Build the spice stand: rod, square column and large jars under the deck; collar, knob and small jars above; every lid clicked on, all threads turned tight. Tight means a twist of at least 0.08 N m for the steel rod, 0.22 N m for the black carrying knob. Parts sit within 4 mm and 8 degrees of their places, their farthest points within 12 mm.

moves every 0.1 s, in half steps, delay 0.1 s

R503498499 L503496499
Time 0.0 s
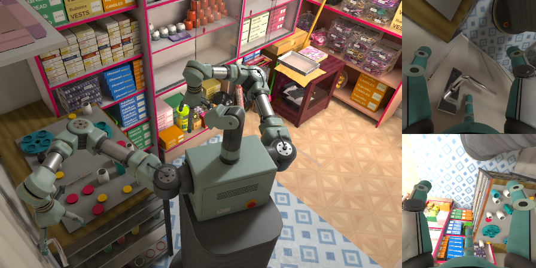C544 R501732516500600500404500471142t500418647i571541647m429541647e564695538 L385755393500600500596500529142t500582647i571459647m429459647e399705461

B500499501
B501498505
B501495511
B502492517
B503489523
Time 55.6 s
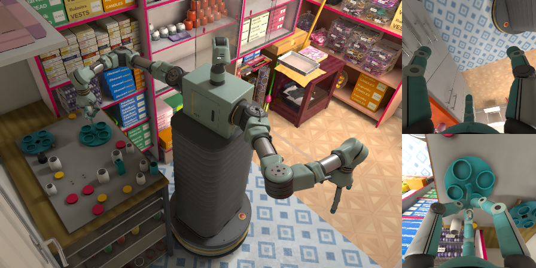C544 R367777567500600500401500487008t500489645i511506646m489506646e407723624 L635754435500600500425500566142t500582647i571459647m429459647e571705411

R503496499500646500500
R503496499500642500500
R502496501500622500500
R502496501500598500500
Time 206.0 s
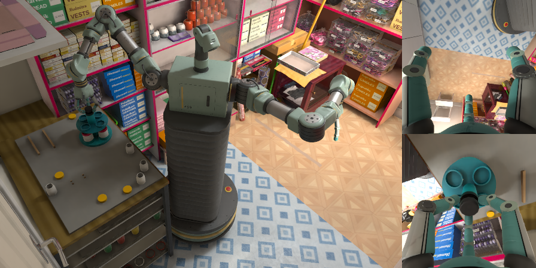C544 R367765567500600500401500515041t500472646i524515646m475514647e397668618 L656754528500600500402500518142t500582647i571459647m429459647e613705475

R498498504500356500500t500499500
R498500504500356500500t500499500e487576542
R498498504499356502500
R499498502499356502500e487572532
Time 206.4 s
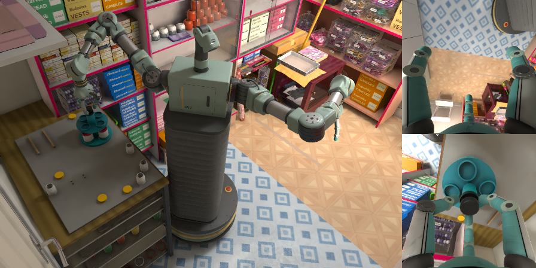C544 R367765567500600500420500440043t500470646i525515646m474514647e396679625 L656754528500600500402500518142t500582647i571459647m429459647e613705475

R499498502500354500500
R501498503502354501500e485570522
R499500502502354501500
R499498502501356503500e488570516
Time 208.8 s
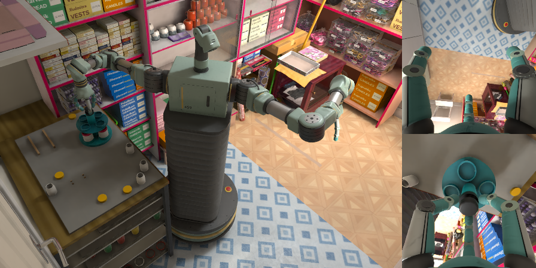C544 R367765567500600500443500582043t500470646i525515646m474514647e387731629 L656754528500600500402500518142t500582647i571459647m429459647e613705475

R501498503
hold
hold
Rt500504500i497498500m504498500
Rt500505500i496498500m505497500
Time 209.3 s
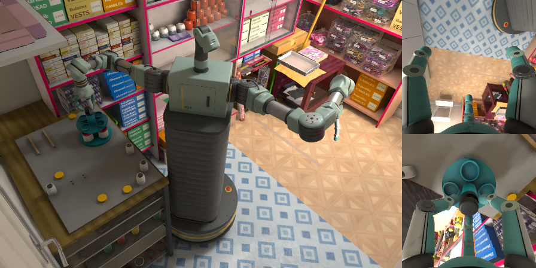C544 R367765567500600500437500577042t500471646i525514646m475514647e387732629 L656754528500600500402500518142t500582647i571459647m429459647e613705475

Rm505497500
Rt500505500i496498500m505497500
Rt500499500i496498500m501500499
Rt500505498i494496497m508495496
Rt500518492i479488489m523487487
Rt500524489i473484483m529483482
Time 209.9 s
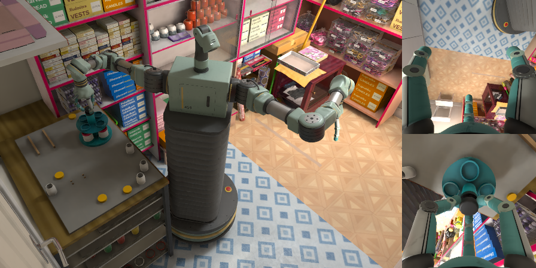C544 R367765567500600500437500578034t500474647i521512647m479512647e387732629 L656754528500600500402500518142t500582647i571459647m429459647e613705475

R500498500500508500500t500522489i474485484
R500498500500544500500
R500498500500588500500
R499498502500624500500t500523488i473484482m529482481e506456512
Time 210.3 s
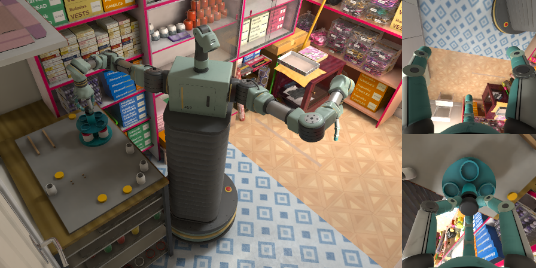C544 R367765567500600500441500581031t500477646i520512646m480512646e387732629 L656754528500600500402500518142t500582647i571459647m429459647e613705475

R499498502500640500500t500522489i474484483m528483482
R497498501500644500500t500521490i474485484m527483483
R497498501500644500500e507446512
R496498503500644500500t500522489i473484483m529482482
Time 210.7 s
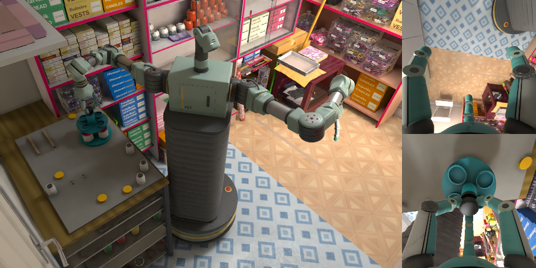C544 R367765567500600500507500600031t500477646i520512646m480512646e388724631 L656754528500600500402500518142t500582647i571459647m429459647e613705475

R496498503497644501500t500525487i470482479m532480478
R496498503499646502500t500528484i467480475m535479473e512438508
R498498504499646502500t500529484i466479474m536478472
R498498504500646500500e512438503
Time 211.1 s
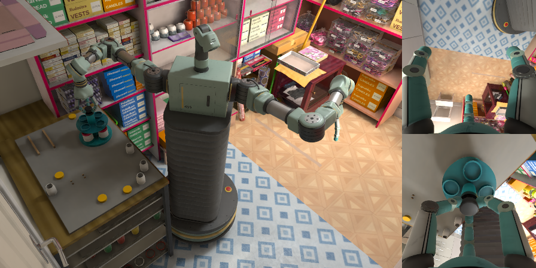C544 R367765567500600500576500564030t500477646i520512646m480512646e389714632 L656755528500600500402500518142t500582647i571459647m429459647e613705474

R498498504498644499500
R497498505498644499500e513438500
R497498505500644500500e512438494
R498498504500646500500
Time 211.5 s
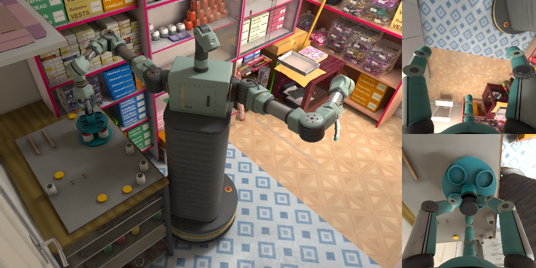C544 R367765567500600500600500490030t500477646i520512646m480512646e391704633 L656754528500600500402500518142t500582647i571459647m429459647e613705474

R498498504500646500500e510434487
R500498504500646500500
R500498504500646500500e512434484
R500498504500644500500
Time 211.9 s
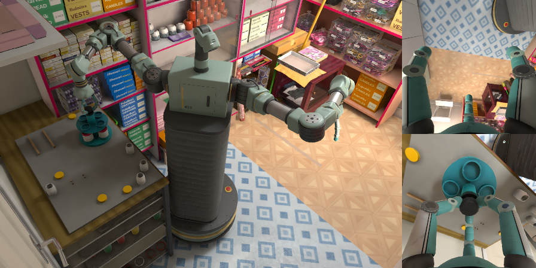C544 R367765567500600500562500422030t500477646i520512646m480512646e393693631 L656754528500600500402500518142t500582647i571459647m429459647e613705475

R500498504500644500500
R500498504498644499500e514432471
R500498504498646499500
R501498503498646499500e513434464
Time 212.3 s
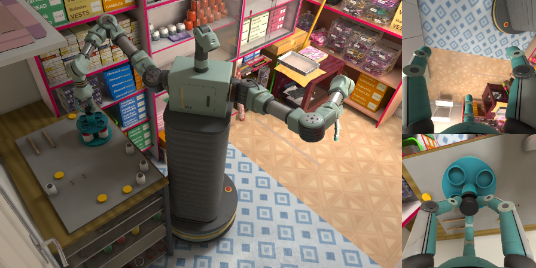C544 R367765567500600500488500401030t500477646i520512646m481512646e395682627 L656754528500600500402500518142t500582647i571459647m429459647e613705475

R501498503500646500500t500526485i467481476m533478475
R501498503500646500500t500527485i466481475m533478474e510432452
R501498503500646500500i467481476m533478475
R501500503498644499500i466480475m534478474
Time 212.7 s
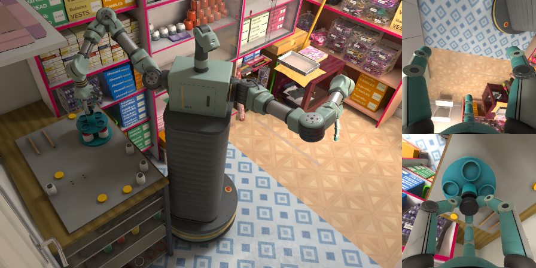C544 R367765567499600500420500440030t500477646i520512646m480512646e397671620 L656754528500600500402500518142t500582647i571459647m429459647e613705475

R501500503498644499500i467481476m533479475
R502500501498644499500t500522489i473484482m528481481e512438428
R500500500500646500500t500520490i474485484m526482483e510444427
R500500500500646500500t500523488i471483481m529480480e506462445
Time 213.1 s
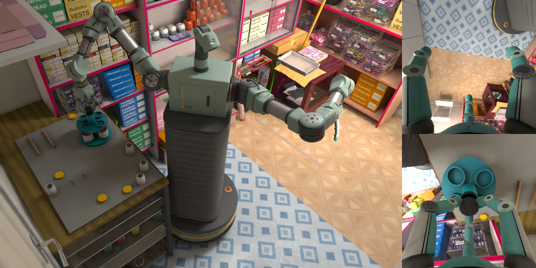C544 R367765567500600500401500516030t500477646i520512646m480512646e398660610 L656754528500600500402500518142t500582647i571459647m429459647e613705475

R499500502498642499500t500522489i472484482m528481481e503480470
R499500502498622499500t500525487i469482479m531480478e499492488
R499500502498598499500t500528485i467480475m534478474
R499500502500560500500t500529483i465479473m536478472
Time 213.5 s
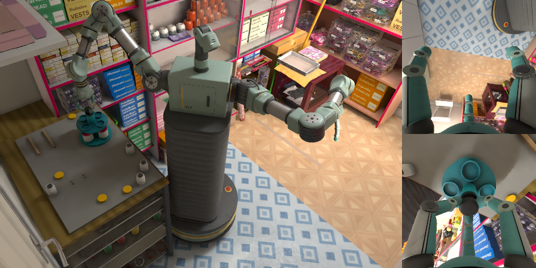C544 R367765567500600500441500581030t500477646i520512646m480511646e399655603 L656754528500600500402500518142t500582647i571459647m429459647e613705475

R499498502500532500500t500524488i470483480m530480479
Rt500521490i474485484m526483483
hold
hold
